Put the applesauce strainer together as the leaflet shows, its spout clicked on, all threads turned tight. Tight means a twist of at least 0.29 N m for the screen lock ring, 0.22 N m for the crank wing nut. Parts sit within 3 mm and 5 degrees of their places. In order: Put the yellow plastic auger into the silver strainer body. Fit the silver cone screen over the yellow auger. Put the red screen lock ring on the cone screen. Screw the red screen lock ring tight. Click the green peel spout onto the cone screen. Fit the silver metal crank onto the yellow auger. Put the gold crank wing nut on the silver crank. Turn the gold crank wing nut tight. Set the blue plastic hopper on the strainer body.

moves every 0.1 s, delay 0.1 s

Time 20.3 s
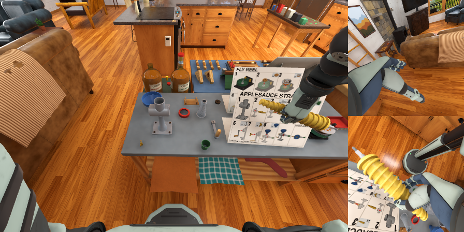C550 R599580329529578555464562430038t512514605i519565605m505563605r492536547e595514261 L388521322472587541583501556080t513510603i518411604m503411605r489410602e461501262 E500550

R500481507499496498500e479489509
R499474517499489496500e464484516
R497471526499482494500e457486523
R494477533500473493500e462493524
R492487535501467493500e474500522
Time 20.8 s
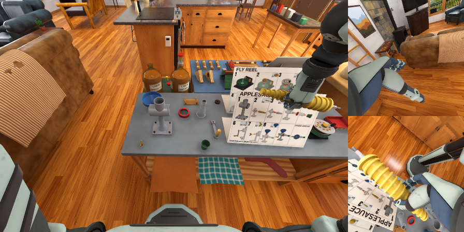C550 R598569338522578559483563424038t512514605i519565605m505563605r492536547e582508267 L388521322472587541583500556080t513510603i518411604m503411605r489410602e461501262 E500550

R490496533502463493500
R487502531503461492500
R483507529504460492500
R480511528504459492500
R477514527504459491500
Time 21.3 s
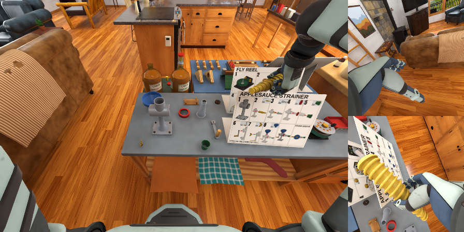C550 R590570356486575565543564436038t512514605i519565605m505563605r492536547e574509275 L388521322472587541583500556080t513510603i518411604m503411605r489410602e461501262 E500550

R475516524505460491500
R473517521506460491500
R473518518507460490500
R472519516507461489500
R470520514508462489500
